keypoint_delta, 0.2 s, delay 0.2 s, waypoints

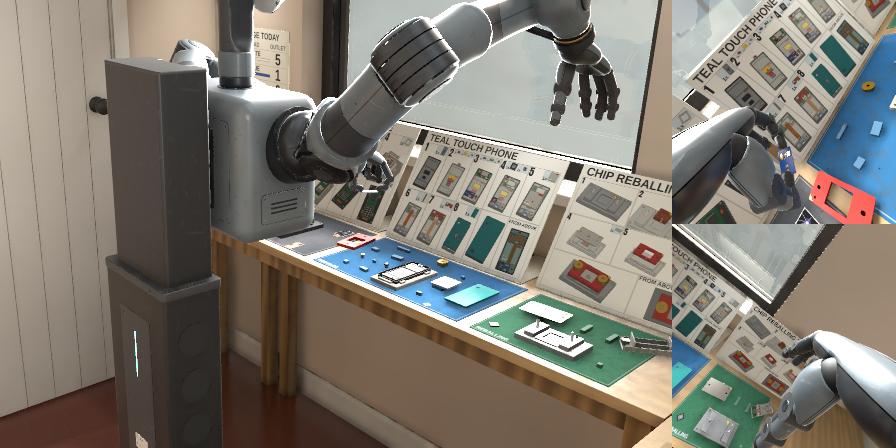R 421 230 1316, 0 100 1, 75 -1 66, 96, tips 17 -13 122, 29 106 123, 6 107 125, -18 107 121. L 101 535 1864, 1 100 0, -96 1 -29, 18, tips 18 -22 108, 26 -69 109, 6 -45 65, -13 -42 58. Base. Camera 667, 1 32 95, 100 -3 0

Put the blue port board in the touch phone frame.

R501500501498499498499501498t500500500 L511517447514500508487500490t500497498i500505498m500500500r500501501 B500500500
